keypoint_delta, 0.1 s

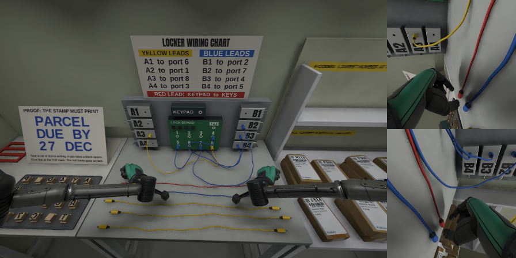R 340 578 350, 77 64 2, 2 -5 100, 12, tips 15 28 124, 15 66 126, 6 43 74, -10 40 66, -21 39 59. L -291 578 361, -77 64 1, 3 5 -100, 12, tips 15 -28 125, 15 -66 125, 6 -44 74, -10 -40 66, -21 -39 59. Base. Head 0 36. Camera 609, 0 63 78, 100 0 0

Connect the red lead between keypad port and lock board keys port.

R499516501500499503500500494t500500500i500500500m500500500r500500500l500500499 L500515500500500496500499505t500501499i500500500m500500499r500499499l500500500 B500500500 E501500
